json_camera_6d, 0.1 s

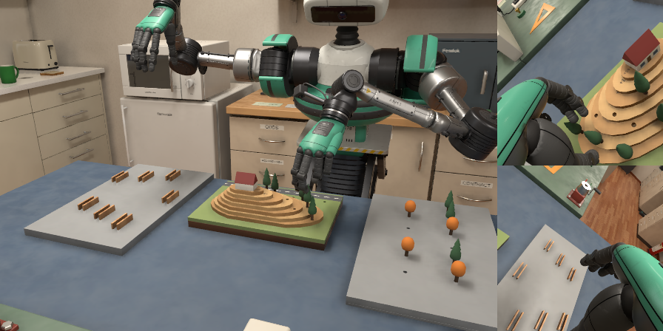R -213 -253 1062, 1 94 35, -36 33 -87, 96, tips 15 -12 123, 21 106 124, 4 106 125, -13 107 122, -28 104 102. L 128 35 914, -4 93 37, 58 -28 76, 42, tips 15 -18 124, 24 -75 125, 6 -75 125, -10 -41 65, -21 -39 59. Base. Camera 453, -2 -94 -35
{"right": {"position": [-0.213, -0.253, 1.062], "rotation": [0.934, 0.115, -0.340, -0.358, 0.329, -0.874], "gripper": 0.096, "thumb": [0.015, -0.012, 0.123], "index": [0.021, 0.106, 0.124], "middle": [0.004, 0.106, 0.125], "ring": [-0.013, 0.107, 0.122], "little": [-0.028, 0.104, 0.102]}, "left": {"position": [0.128, 0.035, 0.914], "rotation": [-0.810, -0.251, 0.530, 0.584, -0.277, 0.763], "gripper": 0.042, "thumb": [0.015, -0.018, 0.124], "index": [0.024, -0.075, 0.125], "middle": [0.006, -0.075, 0.125], "ring": [-0.010, -0.041, 0.065], "little": [-0.021, -0.039, 0.059]}, "base": [0.000, 0.000, 0.000]}

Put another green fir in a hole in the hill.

{"right": {"position": [-0.213, -0.253, 1.062], "rotation": [0.934, 0.115, -0.340, -0.358, 0.328, -0.874], "gripper": 0.096, "thumb": [0.015, -0.012, 0.123], "index": [0.021, 0.106, 0.124], "middle": [0.004, 0.106, 0.125], "ring": [-0.013, 0.107, 0.122], "little": [-0.028, 0.104, 0.102]}, "left": {"position": [0.152, 0.015, 0.903], "rotation": [-0.784, -0.260, 0.563, 0.619, -0.271, 0.737], "gripper": 0.042, "thumb": [0.015, -0.018, 0.124], "index": [0.024, -0.075, 0.125], "middle": [0.006, -0.075, 0.125], "ring": [-0.010, -0.040, 0.066], "little": [-0.021, -0.039, 0.060]}, "base": [0.000, 0.000, 0.000]}
